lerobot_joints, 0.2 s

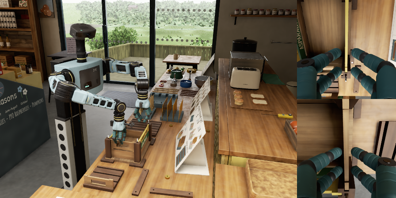R joints 98 40 -119 103 -89 67 -44, 460 -167 917, 0 -1 -100, 27 -96 1, 14, tips 18 -15 130, 19 15 131, -19 15 131, -19 -15 131. L joints 94 0 -96 57 -83 87 72, 537 -30 1020, 0 0 -100, 97 26 0, 16, tips 19 16 131, 19 -16 131, -19 -16 131, -19 16 131. Torso joints 754. Base. Camera 1259 -1248 1676, -46 82 -35, 87 49 0
{"right_j1.pos": 98.5, "right_j2.pos": 39.9, "right_j3.pos": -118.6, "right_j4.pos": 102.7, "right_j5.pos": -89.0, "right_j6.pos": 66.6, "right_j7.pos": -44.3, "right_grip.pos": 12, "right_thumb_x.pos": 18.5, "right_thumb_y.pos": -14.9, "right_thumb_z.pos": 130.3, "right_index_x.pos": 18.6, "right_index_y.pos": 15.1, "right_index_z.pos": 130.5, "right_middle_x.pos": -18.6, "right_middle_y.pos": 15.3, "right_middle_z.pos": 130.7, "right_ring_x.pos": -18.6, "right_ring_y.pos": -15.1, "right_ring_z.pos": 130.6, "left_j1.pos": 93.7, "left_j2.pos": 0.2, "left_j3.pos": -96.4, "left_j4.pos": 57.2, "left_j5.pos": -83.4, "left_j6.pos": 86.6, "left_j7.pos": 71.5, "left_grip.pos": 14, "left_thumb_x.pos": 18.7, "left_thumb_y.pos": 15.5, "left_thumb_z.pos": 130.9, "left_index_x.pos": 18.6, "left_index_y.pos": -16.3, "left_index_z.pos": 130.7, "left_middle_x.pos": -18.6, "left_middle_y.pos": -15.8, "left_middle_z.pos": 130.7, "left_ring_x.pos": -18.6, "left_ring_y.pos": 15.6, "left_ring_z.pos": 130.9, "t1.pos": 753.7, "forward.pos": 0.0, "left.pos": 0.0, "turn_left.pos": 0.0}

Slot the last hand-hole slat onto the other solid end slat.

{"right_j1.pos": 102.8, "right_j2.pos": 42.9, "right_j3.pos": -117.3, "right_j4.pos": 105.0, "right_j5.pos": -86.0, "right_j6.pos": 70.3, "right_j7.pos": -46.2, "right_grip.pos": 13, "right_thumb_x.pos": 18.5, "right_thumb_y.pos": -16.0, "right_thumb_z.pos": 130.3, "right_index_x.pos": 18.6, "right_index_y.pos": 14.9, "right_index_z.pos": 130.5, "right_middle_x.pos": -18.6, "right_middle_y.pos": 14.8, "right_middle_z.pos": 130.7, "right_ring_x.pos": -18.6, "right_ring_y.pos": -16.2, "right_ring_z.pos": 130.6, "left_j1.pos": 93.7, "left_j2.pos": 0.2, "left_j3.pos": -96.4, "left_j4.pos": 57.3, "left_j5.pos": -83.4, "left_j6.pos": 86.6, "left_j7.pos": 71.6, "left_grip.pos": 14, "left_thumb_x.pos": 18.7, "left_thumb_y.pos": 15.7, "left_thumb_z.pos": 130.9, "left_index_x.pos": 18.6, "left_index_y.pos": -16.4, "left_index_z.pos": 130.7, "left_middle_x.pos": -18.6, "left_middle_y.pos": -15.9, "left_middle_z.pos": 130.6, "left_ring_x.pos": -18.6, "left_ring_y.pos": 15.9, "left_ring_z.pos": 131.0, "t1.pos": 753.9, "forward.pos": 0.1, "left.pos": 0.1, "turn_left.pos": 0.0}
